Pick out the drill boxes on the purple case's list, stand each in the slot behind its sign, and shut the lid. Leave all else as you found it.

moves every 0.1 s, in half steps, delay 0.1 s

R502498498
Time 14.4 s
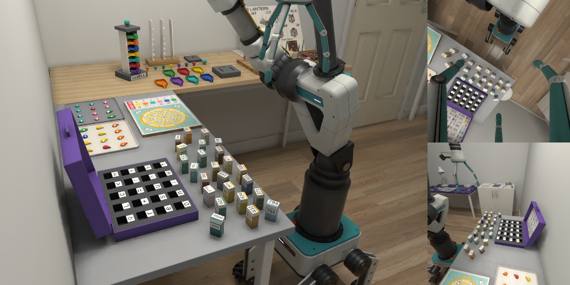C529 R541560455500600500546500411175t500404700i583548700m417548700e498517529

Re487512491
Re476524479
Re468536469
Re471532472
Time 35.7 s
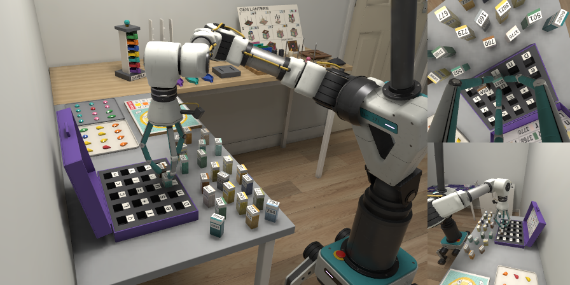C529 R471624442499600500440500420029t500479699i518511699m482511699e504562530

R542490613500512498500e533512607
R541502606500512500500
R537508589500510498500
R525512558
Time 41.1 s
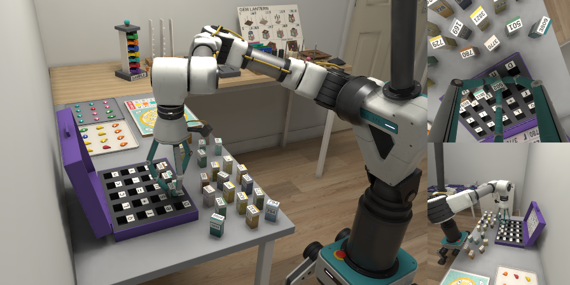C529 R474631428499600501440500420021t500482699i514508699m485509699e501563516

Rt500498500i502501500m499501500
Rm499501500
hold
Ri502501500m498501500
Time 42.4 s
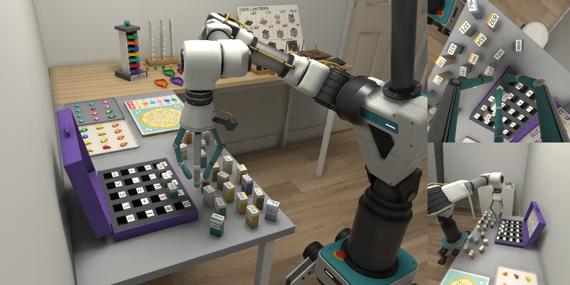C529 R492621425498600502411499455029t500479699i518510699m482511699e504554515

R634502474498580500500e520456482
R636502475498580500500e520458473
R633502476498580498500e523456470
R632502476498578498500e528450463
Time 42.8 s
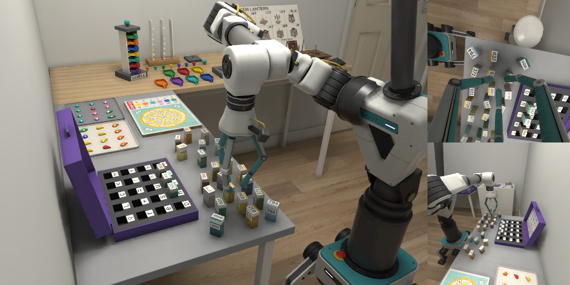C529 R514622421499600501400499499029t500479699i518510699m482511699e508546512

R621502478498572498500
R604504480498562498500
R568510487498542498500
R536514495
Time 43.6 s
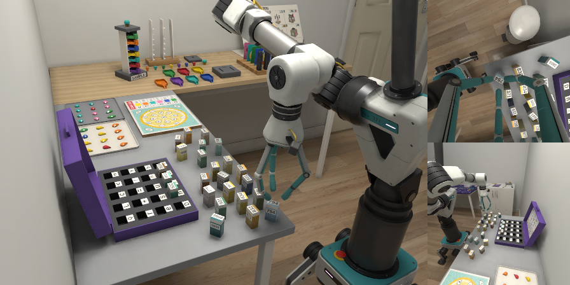C529 R536625416500600500410500543029t500479699i518510699m482511699e513537504

hold
R504520499500496500500
R507538497500492500500
R507546497
R505538497t500502500i499499500m502499500
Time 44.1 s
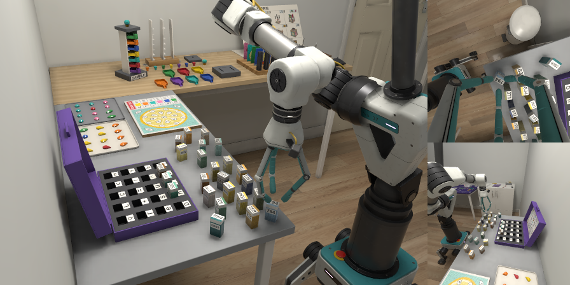C529 R536627416500600500409500542029t500479699i518510699m482511699e513538503

R504524499t500504500i497498500m504498500
Rm504498500
Rt500504500i497498500m504498500
Rt500500501i499500500m501499499
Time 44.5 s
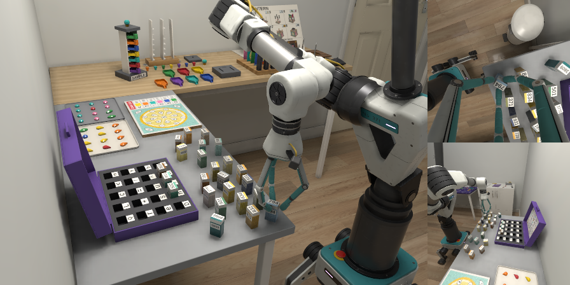C529 R537633416500600500408500540023t500482699i516509699m485509700e511540502

Rt500503499i494497498m506496498
R502496498t500507497i489494496m511494496
Rt500509496i487493495m514493495
hold
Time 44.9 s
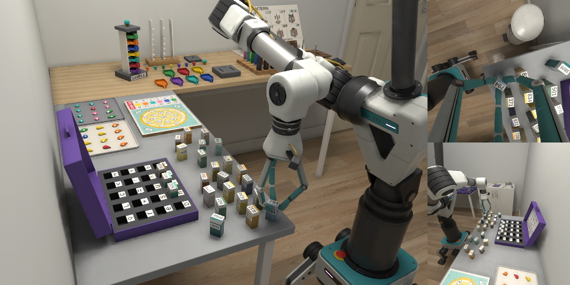C529 R537633416500600500408500540019t500485699i515507699m486507699e511540502

Rt500506498i487494496
hold
hold
R502468500
R500436500500496500500e511482515
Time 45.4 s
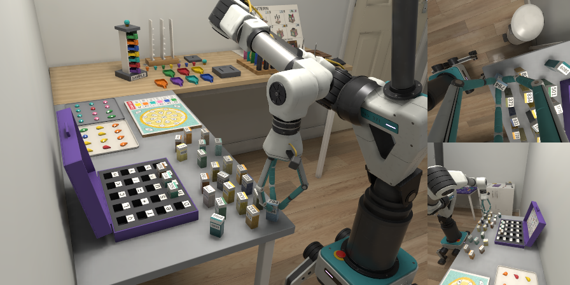C529 R537633416500600500408500540017t500486698i515507699m487507699e511540502

R493408505500480500500e515476526
R483402513500462500500e508488532
R458422526500444500500
R437448540500432500500
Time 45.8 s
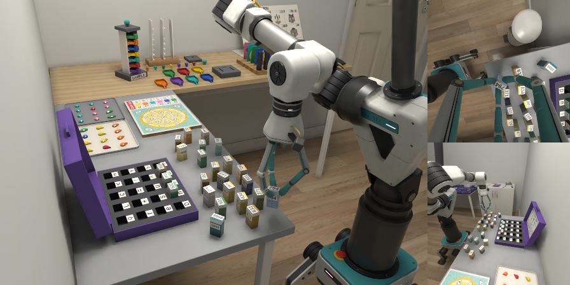C529 R535621417500600500405500532017t500486698i515507699m487507699e514536505

R418476551502426500500
R411490553502422500500
R411496555502422500500i486495495m514494495e475556562
R411498553500420500500e479556563
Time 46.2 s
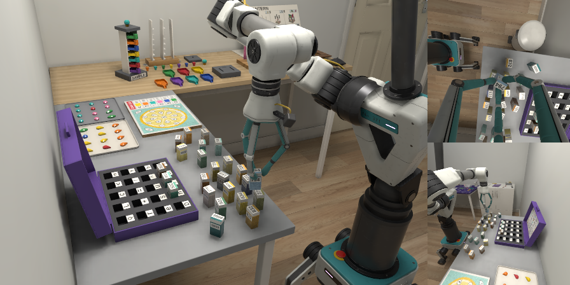C529 R523614424500600500400500492017t500486698i515507699m487507699e510543515

R413498556500422500500e482552556
R411498555500422502500e486552556
R411500555502422502500e488550549
R411500553500420502500e492548547
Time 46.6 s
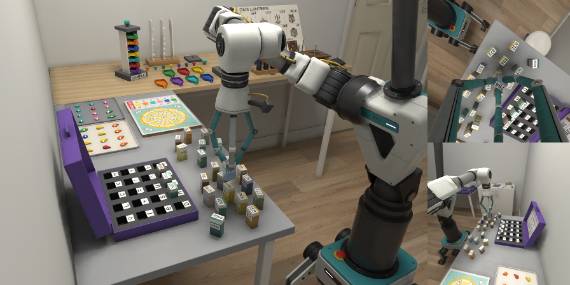C529 R508614434501600500414500449017t500486698i515508699m487507699e507552525

R411498553500420500500e494544542
R413496554500420502500
R411498555502422502500
R411500555502422502500
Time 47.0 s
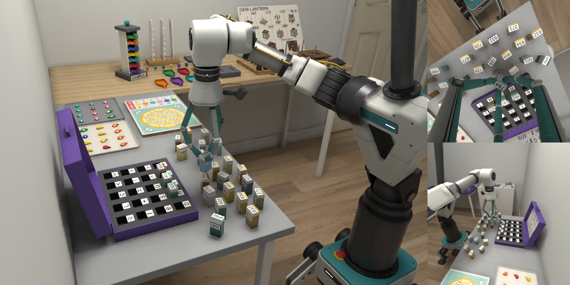C529 R493614443501600499445500416017t500486698i515508699m487507699e506559533

R411498555502422502500t500505499m515495495
R411498553500420500500e498528520
R411498553500420500500
R411498553500422502500
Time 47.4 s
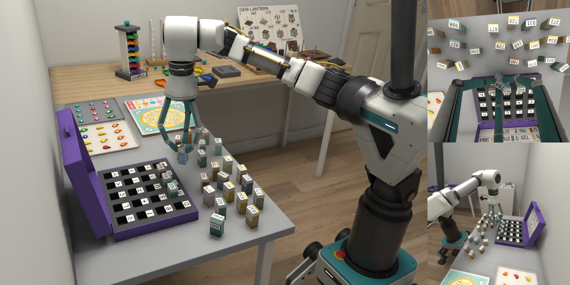C529 R475615453501600500493500400017t500486698i515508699m487507699e505565538

R418498553500426502500
R425500546502432502500
R450504533502452502500
R476512516
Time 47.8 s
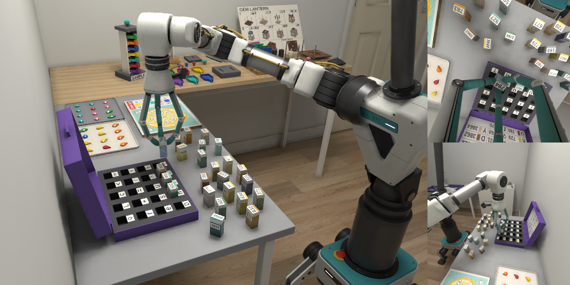C529 R463615461501600499530499405017t500486698i515508699m487507699e505568539

R495510505
hold
R502500498
hold
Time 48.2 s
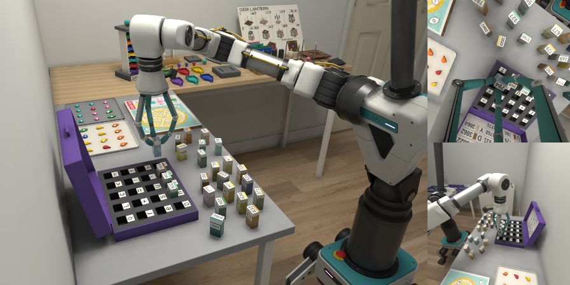C529 R459617463500600500540500408017t500486698i515508699m487507699e505570540

hold
R500516498496496499500
R498534500492492498500e501518515
R500546500493492496500
R500544500
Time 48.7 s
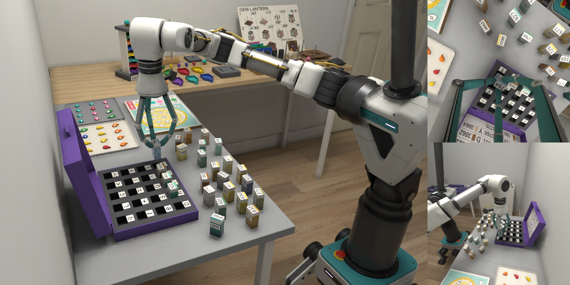C529 R459619463500600498542498409017t500486698i515508699m487507699e505571541

R504540499t500504499m516496494
R502538498
R502534500i485495495
R502528498t500505499m515496495
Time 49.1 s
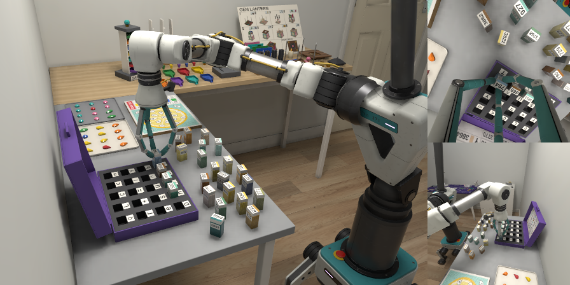C529 R459627463502600496544496410018t500486698i515507699m487507698e505574543

R504518499
hold
hold
Rm515495495
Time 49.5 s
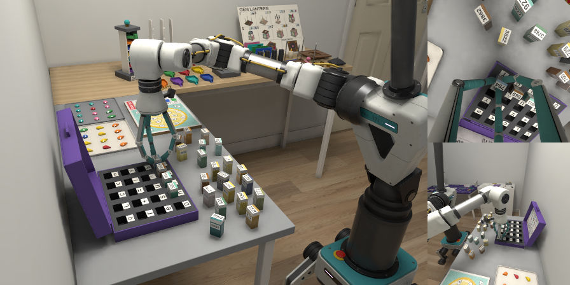C529 R459631463502600496544496410017t500486699i515507699m487507698e505576543

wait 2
Rt500502500i492498498m507498498
Rt500501500i500500501m501500500
Rt500499500i501500500m499500500
Rt500498500i501501500m499501500
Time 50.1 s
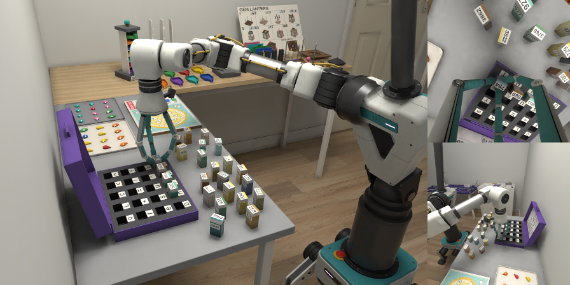C529 R459631463502600496544496410019t500485699i516508699m486508699e505576543

Rt500497499i501501499m499501499
Rt500497500i502502500m498501500
Ri502501500
Rt500498500i501501500m498501500
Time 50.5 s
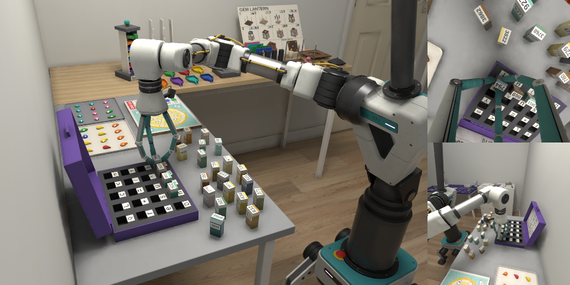C529 R459631463502600496544496410025t500482699i518509699m484509699e505576543

R502482500500502500500t500498500m498502500
R504454501500504500500t500498501
R522436515500510502500i500501501m499501501
R551440539502516502500e524480544
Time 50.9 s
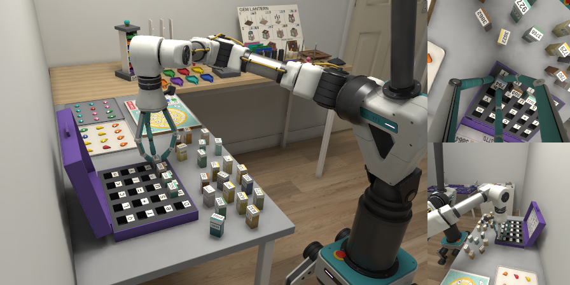C529 R459628463502600496542496410029t500479699i519510699m482510699e505576543

R580460566504524501500t500499500i500501500
R597482583504526499500
R607496587504528499500
R610504590504528499500
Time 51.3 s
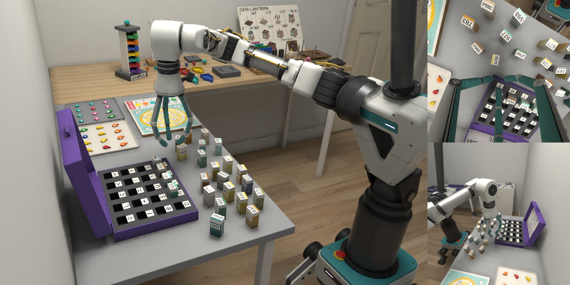C529 R471622474500600498531498405030t500478700i519511699m481511700e510573553

R605504585504526501500
R593504576504522499500e557520579
R570506555502518498500
R543512531
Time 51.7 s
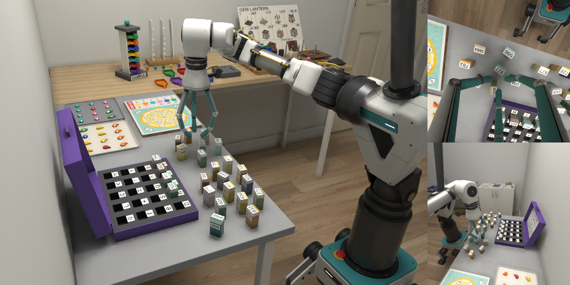C529 R488623488499600499517499401030t500478700i519511699m481511700e520577568

R520514512
hold
hold
hold
